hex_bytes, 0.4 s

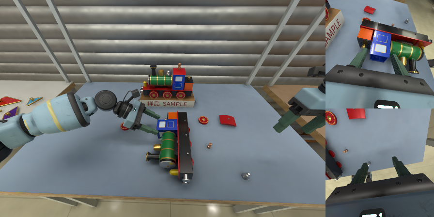R 375 269 203, -1 100 0, 100 1 -4, 70. L -29 380 309, 84 54 -6, -8 1 -100, 70. Base. Camera 448, 0 69 73, 100 0 0

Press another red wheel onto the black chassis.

8008008008008008005C46F37985717ED37E7E55DE800800800
